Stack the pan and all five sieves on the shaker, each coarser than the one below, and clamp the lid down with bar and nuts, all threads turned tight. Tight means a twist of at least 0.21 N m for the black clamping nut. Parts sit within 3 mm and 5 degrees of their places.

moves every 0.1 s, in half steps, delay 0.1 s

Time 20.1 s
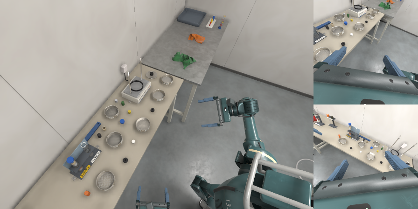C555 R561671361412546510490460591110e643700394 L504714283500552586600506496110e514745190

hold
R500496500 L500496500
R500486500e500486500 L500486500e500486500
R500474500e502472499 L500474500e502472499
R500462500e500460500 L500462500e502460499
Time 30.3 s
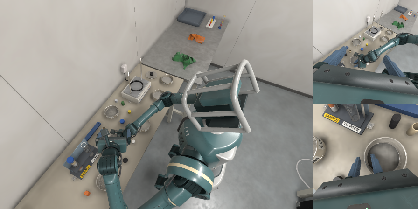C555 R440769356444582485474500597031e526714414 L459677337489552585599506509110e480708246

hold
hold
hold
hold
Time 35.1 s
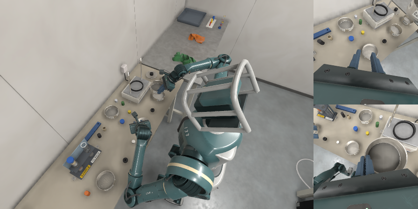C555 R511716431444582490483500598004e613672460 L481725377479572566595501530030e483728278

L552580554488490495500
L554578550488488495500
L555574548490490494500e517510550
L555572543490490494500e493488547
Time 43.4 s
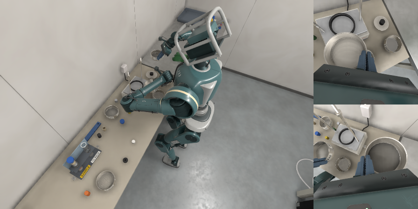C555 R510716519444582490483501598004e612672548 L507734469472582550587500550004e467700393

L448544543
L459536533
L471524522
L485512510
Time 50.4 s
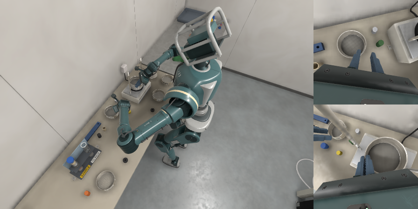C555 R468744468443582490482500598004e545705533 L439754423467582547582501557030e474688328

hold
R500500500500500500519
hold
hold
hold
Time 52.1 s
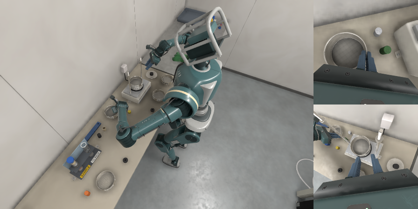C555 R489713494443582492486500599031e568688550 L433768431467582547582500557004e470696338

R540444579500506500500
R541444580502506499500
R541446580502506499500 L500494500500500500500
R542452578500508500500 L500472500
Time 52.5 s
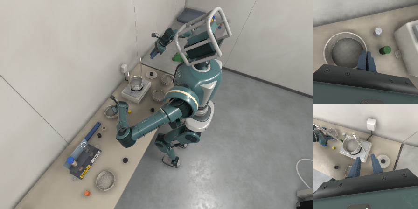C555 R496703508443582494490500599031e587679553 L433768431467582547582500557004e470696338

R542458575500512500500 L500444500
R537474562500512500500 L501416502e495460487
R527488542500510500500 L507400505e493452488
R514496522 L517392511
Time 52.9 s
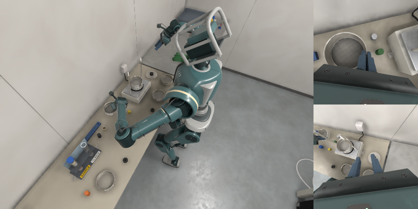C555 R506693525442582499498500600031e603673551 L433755431467582547582500557004e470691336

L525394516
R500500500502502499500 L529396521
L531396520
R500500500500500500500 L532394521e488458516
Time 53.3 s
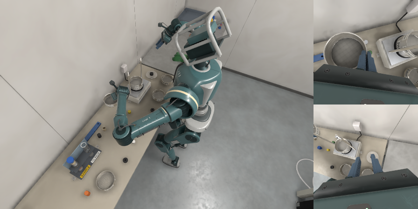C555 R507693526442582500500500600031e606672550 L438735434467582547582500558004e468683335

L533398523500502500500e486456521
L539398527e485460524
L543404529e483462532
L550408534501502502500e483458541
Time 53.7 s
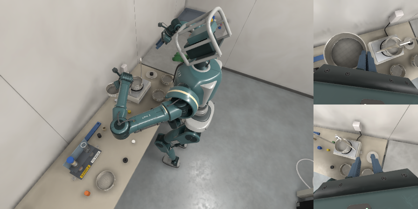C555 R507693526442582500500500600031e606672550 L447710440468582547582500557004e466674339

L557414540501504502500e483458548
L566424542e484454559
L572430545500504500500
L577444552500504500500
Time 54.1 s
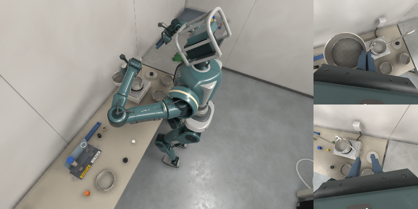C555 R507693526442582500500500600031e606672550 L460693448468582548583500555004e462665349

R500502500 L581458554500504500500
L579480555500504500500
L574502553500504500500
L566534551500504500500
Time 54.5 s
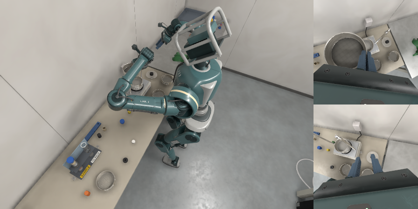C555 R507693526443582500500500600031e606672550 L477686460470582548585500553004e460657366

L560558552
L550580546e500528568
L538590541502502499500e502536555
L530598534
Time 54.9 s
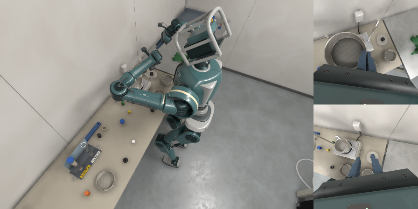C555 R507693526442582500500500600031e606672550 L489699470470582549586500552004e460659382

L523602531500502500500
L517602527
L513596525
L511576517
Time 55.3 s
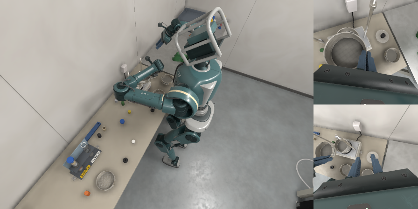C555 R507693526442582500500500600031e606672550 L493721477471582549586500551004e461671392

L507552512501502502500
L503526505
L501508502500500500500
hold
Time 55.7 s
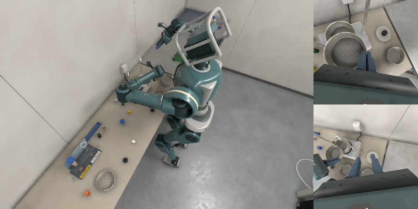C555 R507693526442582500500500600031e606672550 L494731479471582550587500550004e462679395

hold
L476500510e497488495
L452500521
L432500530
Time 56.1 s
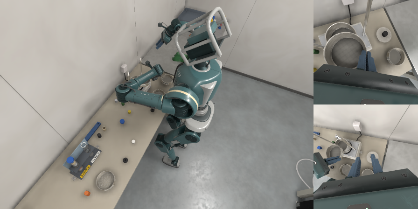C555 R507693526442582500500500600031e606672550 L491731481471582550586500550004e462678395

L429502529
L444506523
L467510515
L486516508
